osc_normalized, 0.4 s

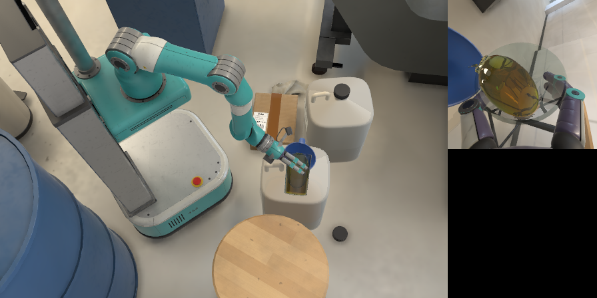R 342 -447 533, 39 -81 -44, -13 -52 84, 67, tips 0 -42 122, 10 38 123, -10 40 123. Camera -82 -907 1857, 17 44 -88, 83 -54 -11

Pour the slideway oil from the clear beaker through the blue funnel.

[0.004, 0.003, 0.012, -0.055, 0.065, -0.002, 0.01, 0.000, 0.000, 0.000, 0.000, 0.000, 0.000, 0.000, 0.000, 0.000]
